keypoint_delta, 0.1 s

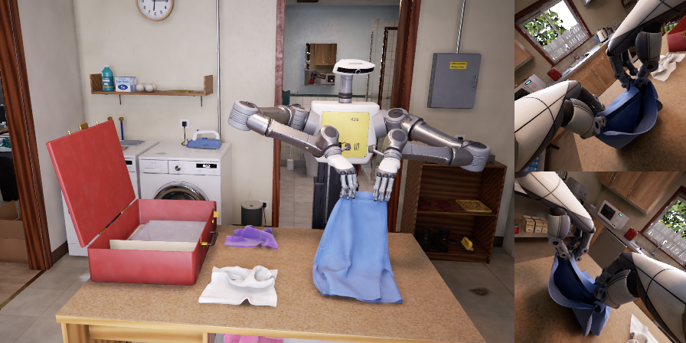R 336 465 1396, 10 99 -13, 30 -15 -94, 0, tips 19 52 132, 27 66 137, 7 63 138, -12 53 131. L 448 471 1384, -11 99 -12, 38 15 91, 0, tips 19 -53 130, 27 -65 136, 7 -63 136, -11 -57 132. Base. Camera 729, 0 27 96, 100 -1 0

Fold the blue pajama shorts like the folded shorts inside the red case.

R503516516498501504498501504t504533479i494470486m499481490r500500500 L502517517500499502500500502t503472484i494526488m499514493r500500500 B500500500
